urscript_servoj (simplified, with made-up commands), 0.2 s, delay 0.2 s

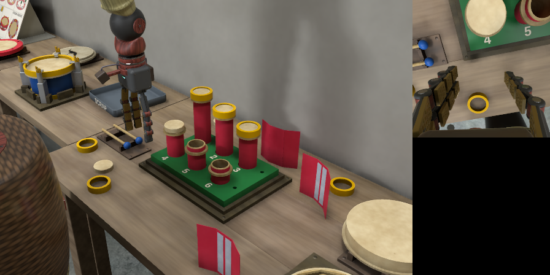R joints -16 10 46 103 -1 21 17, 459 118 141, 1 -1 -100, -1 -100 1, 75. Torso joints 406. Base. Camera 12 -890 732, 47 73 -50, 83 -55 -2
servoj([-0.2716, 0.1712, 0.7992, 1.7907, -0.0257, 0.3681, 0.3017])
rq_move(110)
set_torso([0.406])
set_base([0.000, 0.000, 0.0000])

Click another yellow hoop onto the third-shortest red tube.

servoj([-0.3597, 0.1219, 0.9038, 1.9226, -0.0097, 0.1925, 0.2670])
rq_move(111)
